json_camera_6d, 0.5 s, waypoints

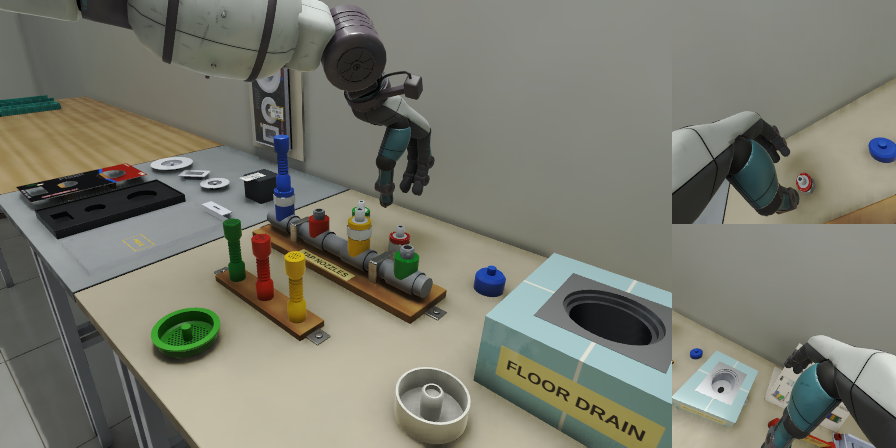R 310 -76 215, 0 90 43, 77 -27 57, 119, tips 21 -14 152, 30 130 154, 6 130 155. L 106 -59 729, -1 90 44, -64 33 -69, 54, tips 21 -21 153, 34 -95 155, 9 -95 154. Base. Camera 379, 0 -90 -43
{"right": {"position": [0.310, -0.076, 0.215], "rotation": [-0.635, -0.338, 0.694, 0.772, -0.273, 0.574], "gripper": 0.119, "thumb": [0.021, -0.014, 0.152], "index": [0.030, 0.130, 0.154], "middle": [0.006, 0.130, 0.155]}, "left": {"position": [0.106, -0.059, 0.729], "rotation": [0.766, 0.288, -0.575, -0.643, 0.328, -0.692], "gripper": 0.054, "thumb": [0.021, -0.021, 0.153], "index": [0.034, -0.095, 0.155], "middle": [0.009, -0.095, 0.154]}, "base": [0.000, 0.000, 0.000]}

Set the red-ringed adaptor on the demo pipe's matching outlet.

{"right": {"position": [0.310, -0.076, 0.215], "rotation": [-0.635, -0.338, 0.694, 0.772, -0.273, 0.573], "gripper": 0.119, "thumb": [0.021, -0.014, 0.152], "index": [0.030, 0.130, 0.154], "middle": [0.006, 0.130, 0.155]}, "left": {"position": [0.114, -0.002, 0.758], "rotation": [0.764, 0.287, -0.578, -0.645, 0.325, -0.692], "gripper": 0.052, "thumb": [0.021, -0.022, 0.153], "index": [0.034, -0.094, 0.155], "middle": [0.009, -0.094, 0.154]}, "base": [0.000, 0.000, 0.000]}
